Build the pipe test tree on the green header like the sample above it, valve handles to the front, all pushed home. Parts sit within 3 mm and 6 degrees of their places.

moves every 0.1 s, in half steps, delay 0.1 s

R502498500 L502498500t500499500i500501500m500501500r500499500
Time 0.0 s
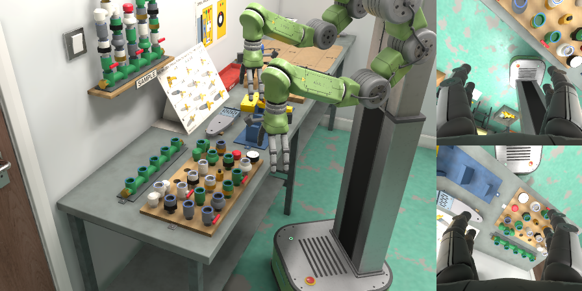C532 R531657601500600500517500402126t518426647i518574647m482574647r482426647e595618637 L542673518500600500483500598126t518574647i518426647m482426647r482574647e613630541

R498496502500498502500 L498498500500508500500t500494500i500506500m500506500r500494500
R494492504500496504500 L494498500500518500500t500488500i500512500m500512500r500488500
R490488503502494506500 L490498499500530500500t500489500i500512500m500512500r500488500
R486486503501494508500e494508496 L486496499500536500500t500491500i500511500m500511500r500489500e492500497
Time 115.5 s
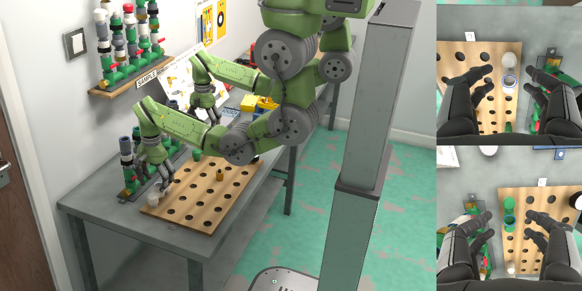C532 R488700603500600500590499456057t518464646i518536646m482536646r482464646e559641574 L451705526500600500410500545056t518536647i518464647m482464647r482536647e518645488

R502520498
R502508498
hold
R502500500
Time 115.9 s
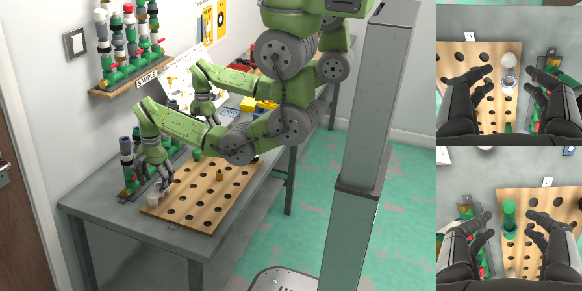C532 R488705603500600500590500456057t518464646i518536646m482536646r482464646e559643574 L451705526500600500410500545056t518536647i518464647m482464647r482536647e518645488

hold
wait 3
R500498498
hold
hold
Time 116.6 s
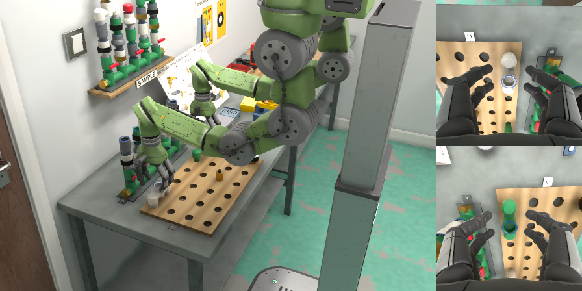C532 R488705603500600500590500456057t518464646i518536646m482536646r482464646e559643574 L451705526500600500410500545056t518536647i518464647m482464647r482536647e518645488

hold
R502522498t500505500i500495500m500495500r500505500 L502522498t500494500i500506500m500506500r500494500
R502544496t500511500i500489500m500489500r500511500 L502544498t500488500i500511500m500511500r500489500
R502552498t500512500i500488500m500488500r500512500 L502552498t500487500i500512500m500512500r500488500
R500542498t500512500i500488500m500488500r500512500 L500542500t500488500i500513500m500513500r500487500
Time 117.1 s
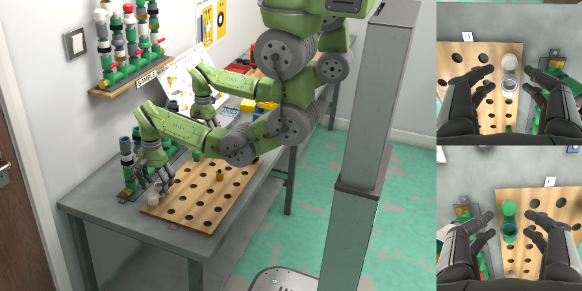C532 R488710602500600500590500456043t518471647i518530646m482530647r482470647e559645574 L451711526500600500410500545041t518527647i518470647m482470647r482529647e518647488

R502526498t500502500i500499500m500499500r500502500 L502528500t500494500i500506500m500506500r500494500
R502512498t500509497i500486496m500486496r500514496 L502512500t500498499i500502499m500502499r500498499
Rt500523490i500467485m500466484r500533485 L504504498t500485493i500523491m500523491r500479491
R502502500t500535481i500453470m500452470r500548470 Lt500471485i500542478m500541478r500460478
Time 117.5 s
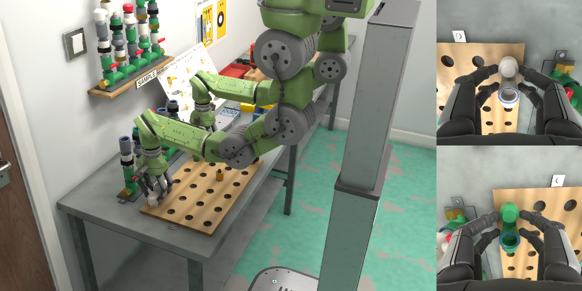C532 R487715602500600500590500456029t518478646i518523646m482523646r482477646e559646574 L451715526500600500411500545030t518522647i518475647m482476647r482524647e518648488

Rt500535480i500453469m500452469r500549468 Lt500462478i500552466m500551466r500450466
Lt500466481i500548470m500547471r500453471
Rt500530484i500457475m500456474r500544474 L502500498500498500500t500466481i500549469m500547470r500453470
Rt500530485m500457475r500543475 Lt500464479i500550467m500549468r500451468
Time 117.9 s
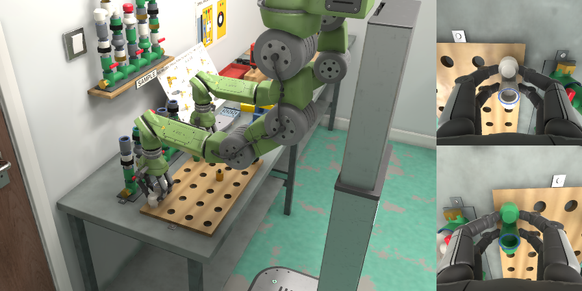C532 R488716602500600500590500456026t518479645i518522645m482522645r482478645e559646574 L451716526500600500411500545026t518519646i518477646m482478646r482522646e518648488

Rt500524489i500465482m500464482r500536482
R502496500t501523490i500465483 L502498498
R502486498 L502486498
R502470498r500536482 L502470498
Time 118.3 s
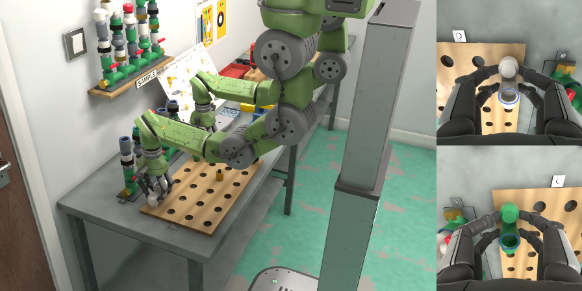C532 R488715602500600500590500456027t518479645i518522645m482522645r482478646e559645574 L451715526500600500410500544026t518519646i518477646m482478646r482521646e518648488

R502446500 L502444500
R502424500 L502424500
R502406500t500526488i500463481m500462480r500538480 L502406500
R500398498t500529486i500458477m500458476r500542476 L502396500
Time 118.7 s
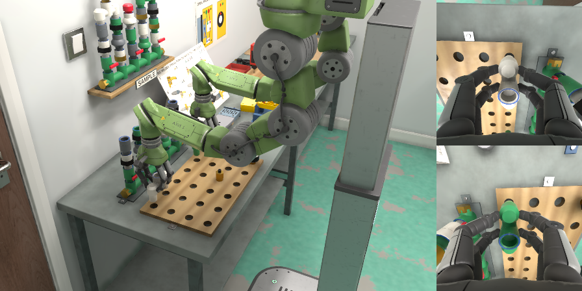C532 R488701602499600500590501456027t519479645i518522645m482522645r482478646e560642574 L451701526499600500410500544026t518519646i518477646m482478646r482521646e518644488

R500394500t500532483i500455472m500454471r500546471 L500392500
R498392500t500534481i500453469m500452469r500548469 L500394500
R494392500i500453470 L498394504
R486396501 L491396509
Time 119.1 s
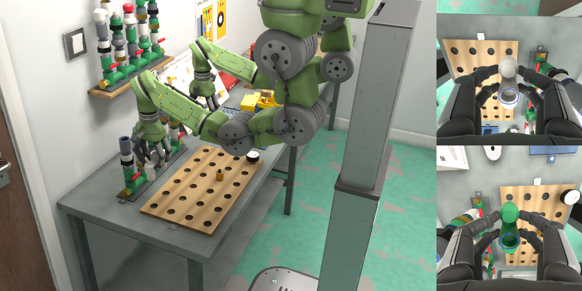C532 R487679602499600500590501456026t519479645i518522645m482522645r482478645e558633574 L451680527499600500410499544026t518519646i518477646m482478646r482521646e516635489

R466406503 L474406526
R441420508 L455418543
R421436512e455468515 L440436556e432428545
R411450513 L435448563
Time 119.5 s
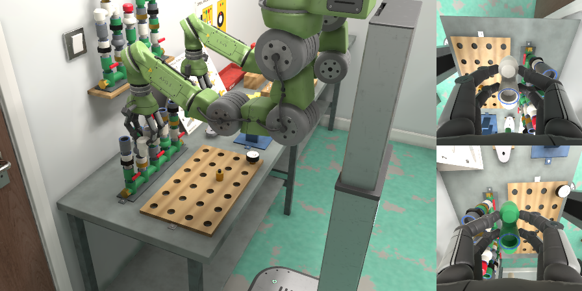C532 R476663604499600500590501456026t519479645i518522645m482522645r482478645e546622578 L443663534500600500410500544026t518519646i518477646m482478646r482521646e506622496

R411458511 L437460561
R421466510 L444468556
R445482506 L461482539
R468496502 L478496524
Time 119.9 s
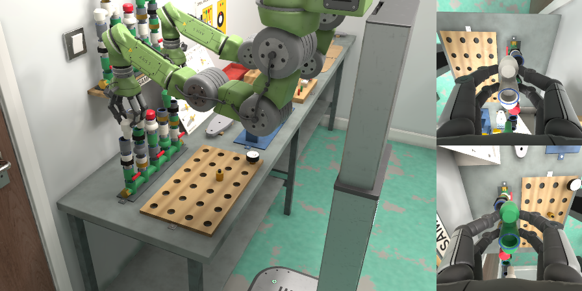C532 R459656607501600500590499456026t519479645i518522645m482522645r482478645e530614582 L430657546501600499410501544026t518519645i518477646m482478646r482521646e494612505

R488504499 L493504512
R498502500 L500502504
hold
L502502498
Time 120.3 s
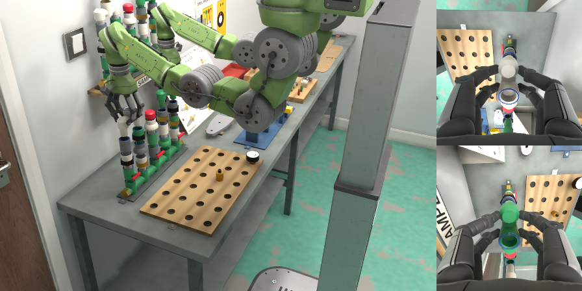C532 R458657606500600500590500456026t519479645i518522645m482522645r482478645e529615583 L429657548500600500410500544026t518519645i518477646m482478646r482521646e492613507

R502500500
hold
hold
hold
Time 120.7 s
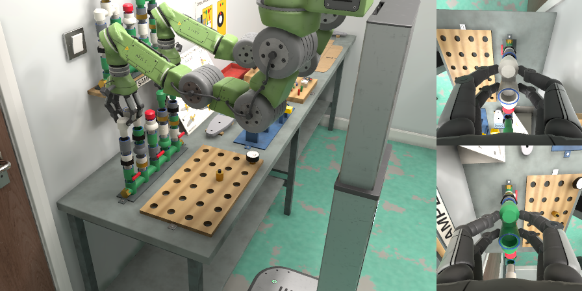C532 R457657607500600500590500456026t519479645i518522645m482522645r482478645e529615583 L429658548500600500410500544026t518519645i518477646m482478646r482521646e492613506

hold
R504498498
R504498498
Lt500465480i500551466
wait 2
R502504498 L502504500
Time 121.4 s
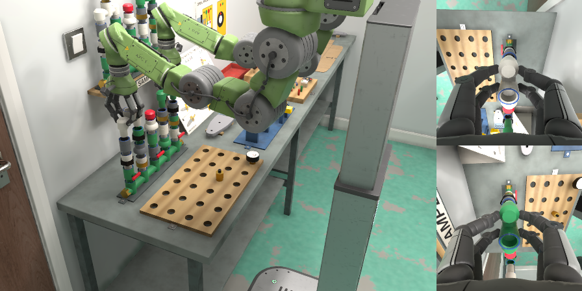C532 R458657607500600500590500456026t519479645i518522645m482522645r482478645e529615583 L429658548500600500410500544026t518519646i518477646m482478646r482521646e492613506

R502510498 L502512500
R502522498 L502524500500500498500
R502528498 L502530500
R502520498 L502528498
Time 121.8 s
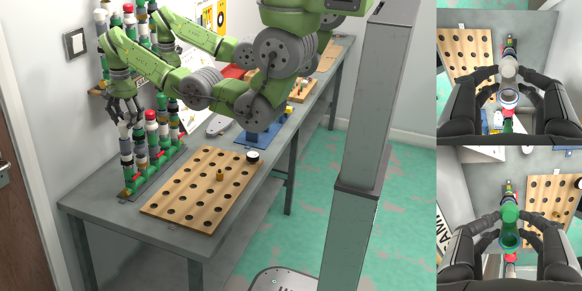C532 R457661606500600500590500456026t519479645i518522645m482522645r482478645e529617583 L429662548501600500410501544026t518519646i518477646m482478646r482521646e492615507

L504526500
L502518500
L504512498e496518500
L504510498e496516502
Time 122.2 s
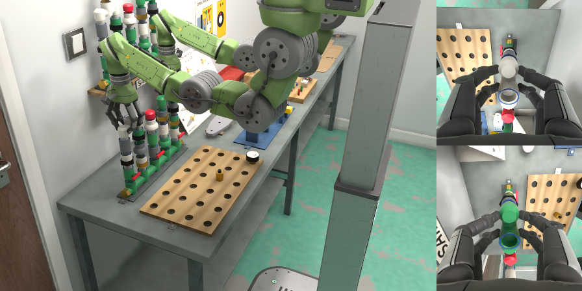C532 R458663606499600500590501456026t519479645i518522645m482522645r482478645e529619582 L429665548500600500410500544026t518519645i518477646m482477646r482521645e492617507

R502500500 L502504498e498506500
R502508500
R504516500t500533482 L504504498502500500500
R504516500 L504504498
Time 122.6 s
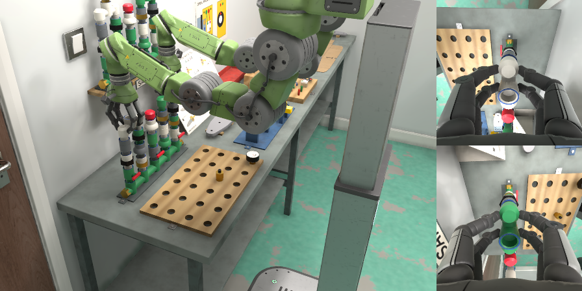C532 R457664606500600500590500456026t518479645i518522645m482522645r482478645e529620582 L429665548500600500410500544026t518519646i518477646m482477646r482521646e492618507

R504512500
R504508500
R504504500
R504502500
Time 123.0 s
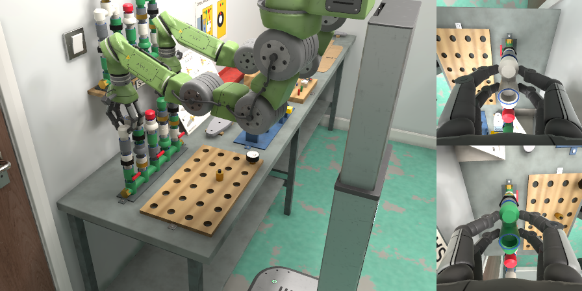C532 R457664606500600500590500456026t518479645i518522645m482522645r482478645e529620582 L429665548500600500410500544026t518519645i518477646m482478646r482521646e492618506

hold
hold
Rt500518493i500473489m500473489r500527489 L504502500t500481492i500529487m500529488r500472488
R504500500t500501500i500499500m500499500r500501500 L504498500t500499500i500501500m500501500r500499500
R504498500t500499500i500501500m500501500r500499500 Lt500501500i500499500m500499500r500501500
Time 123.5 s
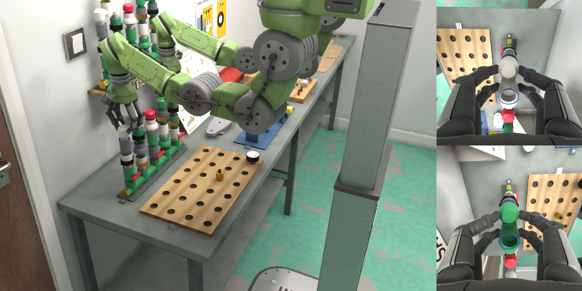C532 R457664606500600500590500456028t518478645i518522646m482523646r482477646e529620582 L429665548500600500410500544028t518520646i518476646m482477646r482522646e492618506

Rt500499500i500501500m500501500r500499500 Lt500501500i500499500m500499500r500501500
Rt500499500i500501500m500501500r500499500 L502498500t500501500i500499500m500499500r500501500
R504494500t500498500i500502500m500502500r500499500 L502494498t500502500i500499500m500499500r500501500
R504484500t500491500i500509500m500509500r500492500 L502484498t500508500i500494500m500494500r500507500
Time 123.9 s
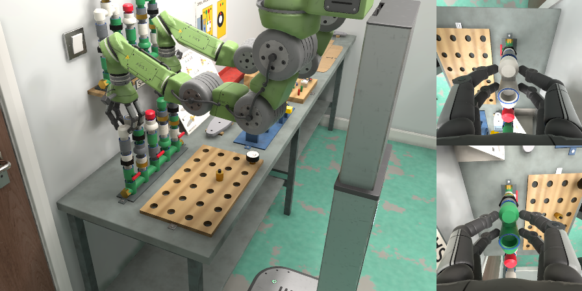C532 R458664606500600500590500456033t518475646i518525646m482525646r482475646e529619582 L429664548501600500410500544033t518523646i518474646m482474647r482524646e492618506

R502468498t500489500r500491500 L504468498t500509500i500494500m500493500
R502444498t500493501i500507501 L504446500500494500500t500506500i500496500m500496500
R508430497 L508430501500490500500
R535438491m500501501 L530432502500488500500
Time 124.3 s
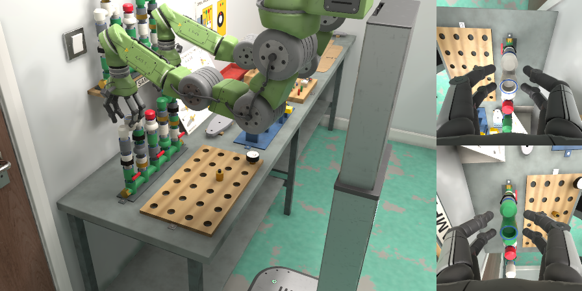C532 R458654606500600500590500456051t518466647i518533646m482533646r482466646e529613583 L429655548500600501409500541046t518531646i518469646m482469647r482531646e492612507

R566464481r500500501 L558450506500488500500
R586506476 L582490508498488500500
R594544473 L593526511498488500500
R594566473 L593550511498488500500
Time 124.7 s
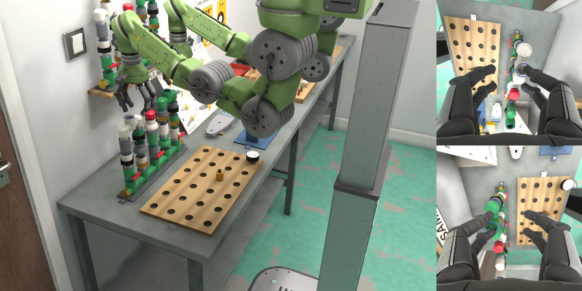C532 R473654602499600500590501456051t518466647i518534647m482534647r482466647e543617578 L443651550500600500406500533046t518531646i518469646m482469647r482531646e503611504

R592570473e586552472 L591554513500488498500
R592570475e551526484 L589554511500488498500e556546480
R592570473e545512485 L589554511500488498500e554554480
R594570473e547506484 L589552511500488498500e552552480
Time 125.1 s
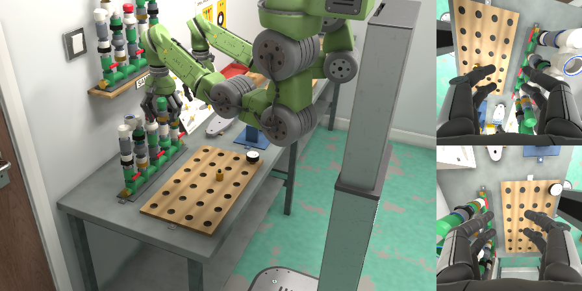C532 R491668597501600499590499456051t518466647i518534647m482534647r482466647e561625572 L462663552500600500403500525046t518531646i518469646m482469647r482531646e515621500

R596568471 L591552513500488498500
R596566471 L591552511500488500500
R596568471 L591554511500488500500
R592568475 L589552511500488498500
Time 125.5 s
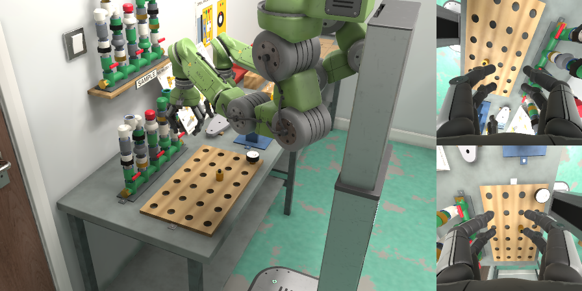C532 R510682591499600500590501456051t518466647i518534647m482534647r482466647e582631565 L481673555499600500401499516046t518531646i518469646m482469647r482531646e526628495

R590570475 L589554511500488498500
R588572475 L585558510500488500500
R582574474 L577564510500488500500
R566576481 L560578507500488498500
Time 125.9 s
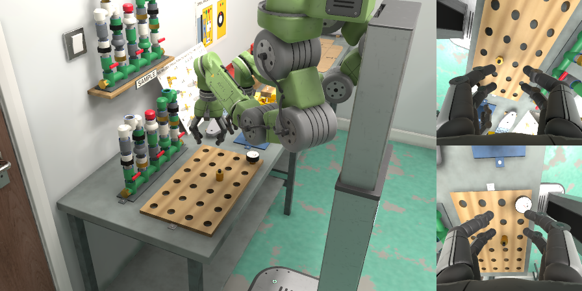C532 R528696586500600500590500456051t518466647i518534647m482534647r482466647e600636558 L498686557499600499400499507046t518531646i518469646m482469647r482531646e533633489

R543576487 L542590505502488498500
R521560494 L520592502502488500500
R508542497 L506584500502488500500
R502522498 L500564500502488500500
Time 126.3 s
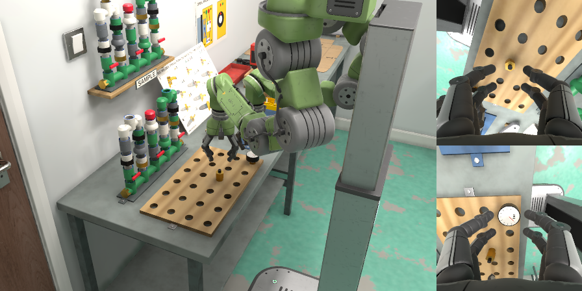C532 R534709585500600500590500456051t518466647i518534647m482534647r482466647e605639555 L504704558500600500400500498046t518531646i518469646m482469647r482531646e534640488

R502510498 L500542500500490500500
Re500552500 L500520498500494500500
Re500552500 L500508498
R500500498 L500502498
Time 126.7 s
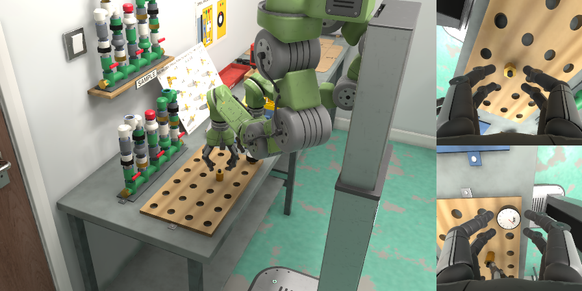C532 R534710585500600500590500456051t518466647i518534647m482534647r482466647e605639555 L503710558500600499400500494046t518531646i518469646m482469647r482531646e534642488

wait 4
Re500552500
R500500500 L500500498
R498500500 L498500498
hold
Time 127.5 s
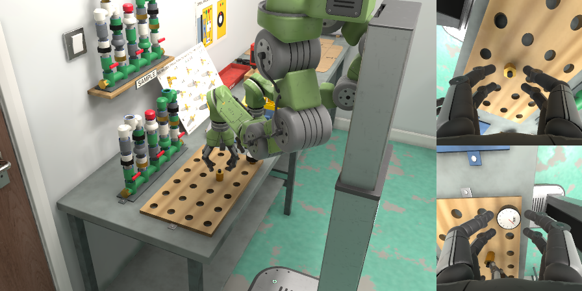C532 R534711585500600500590500456051t518466647i518534647m482534647r482466647e605639555 L503710558500600500400500494046t518531646i518469646m482469647r482531646e534642488

hold
hold
L500502500t500496500i500505500m500505500r500496500
L498504500
Lt500496500m500505500r500496500
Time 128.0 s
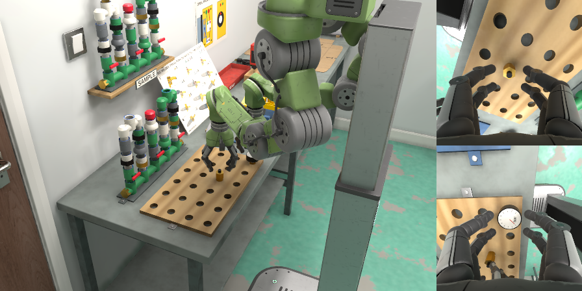C532 R534711585500600500590500456051t518466647i518534647m482534647r482466647e605639556 L503710558500600500400500494042t518529646i518471646m482471647r482529646e534642488

L500506500t500496500i500505500m500505500r500496500
L500528500t500496500i500504500m500505500r500496500
L500548500t500496500i500505500m500505500r500496500
L502546498t500496500i500504500m500505500r500496500
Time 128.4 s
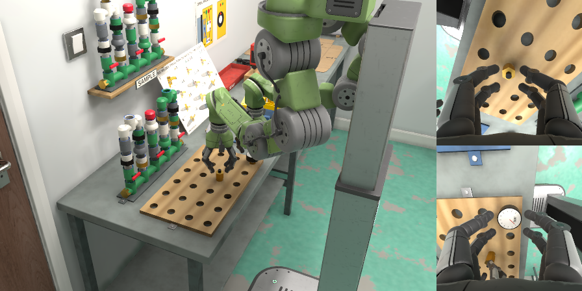C532 R534711585500600500590500456051t518466647i518534647m482534647r482466647e605639556 L503715558500600499400500494031t518524646i518476646m482477647r482525646e534643489

L500528498t500496500i500504500m500505500r500496500
L502512498t500496500i500504500m500505500r500496500
Lt500496500i500504500m500505500r500496500
Lt500496500i500504500m500505500r500496500
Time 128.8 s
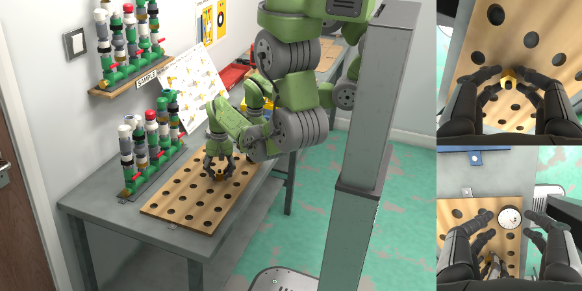C532 R534711585500600500590500456051t518466647i518534647m482534647r482466647e605639556 L503720558500600500400500494022t518519646i518481646m482482647r482520646e534645489

L500500498t500496500i500504500m500505500r500496500
Lt500496500i500504500m500505500r500496500
Lt500496500i500504500m500505500r500496500
Lt500496500i500504500m500505500r500496500
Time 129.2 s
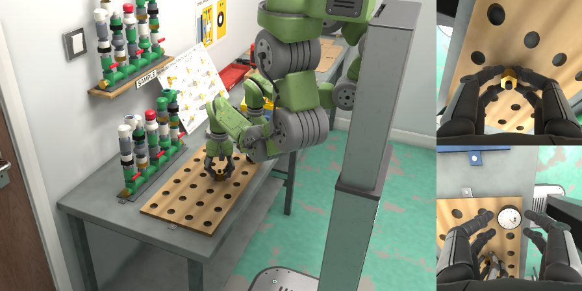C532 R534711585500600500590500456051t518466647i518534647m482534647r482466647e605639556 L503720558500600500400500494012t518514646i518486646m482488647r482515646e534645489

Lt500496500i500505500m500505500r500496500
Lt500496500i500505500m500506499r500496500
Lt500496500i500505500m500505499r500496500
Lt500496500i500505500r500496500
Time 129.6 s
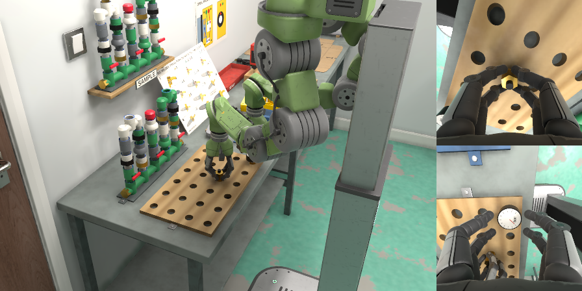C532 R534711585500600500590500456051t518466647i518534647m482534647r482466647e605639556 L503720558500600500400500494002t518509646i518491647m482493647r482511646e534645489

Lt500496500i500505500m500503500r500495500
Lt500498499i500504498m500504498r500497498
Lt500495497i500509495m500510495r500492496
L500498500t500492495i500514492m500515492r500487493
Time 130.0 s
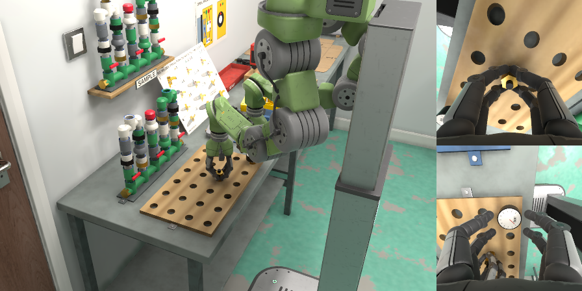C532 R534711585500600500590500456051t518466647i518534647m482534647r482466647e605639556 L503720558500600500400500494000t518507647i518493647m482494647r482509646e534645489

L500486500t500491496i500514493m500515493r500486494
L500468500t500491496
L498446500
L496428504
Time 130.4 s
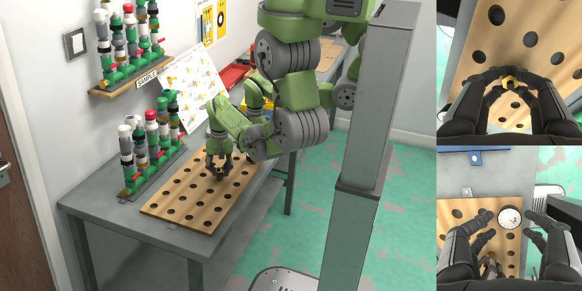C532 R534711585500600500590500456051t518466647i518534647m482534647r482466647e605639556 L503716558500600500400500494000t519506646i518494646m482496646r482508646e534643488

L483410517
L470402528
L455404543
L446412550
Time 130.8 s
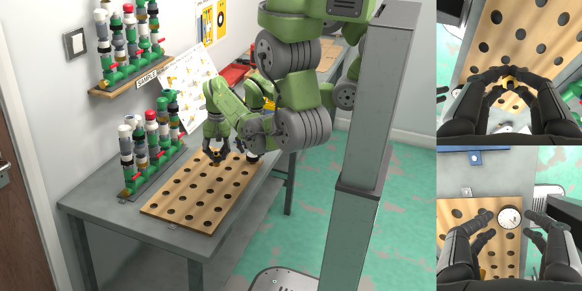C532 R534711585500600500590500456051t518466647i518534647m482534647r482466647e605639556 L498698562500600500400500494000t519506646i518494646m482496646r482508646e530636494

L442416554
L442416556
L442416554
L442416552
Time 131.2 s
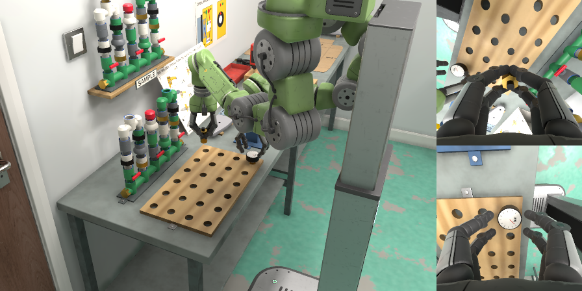C532 R534711585500600500590500456051t518466647i518534647m482534647r482466647e605639556 L486681574500600499400500494000t519506646i518494646m482496646r482508646e521626509

L442416552
L442418552
L442416554
L442416554
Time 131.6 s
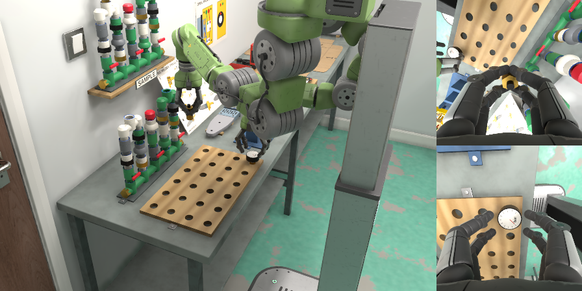C532 R534711585500600500590500456051t518466647i518534647m482534647r482466647e605639556 L474664585500600499400500494000t519506646i518494646m482496646r482508646e511613522

L442414554
L444416554
Re498498500 L446430550e454442557
Re498496500 L451450544e458458549
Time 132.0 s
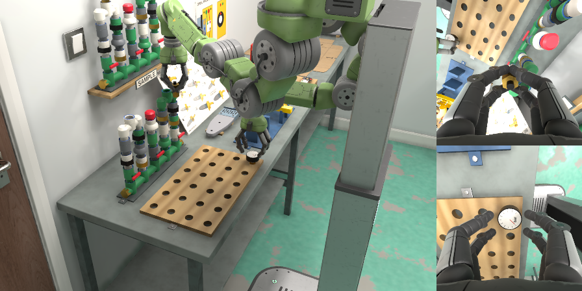C532 R534711585500600500590500456051t518466647i518534647m482534647r482466647e605639556 L462648597501600499400501494000t519506646i518494646m482496646r482508646e501597535

L468484530
L483508515
L496518502
L500508498
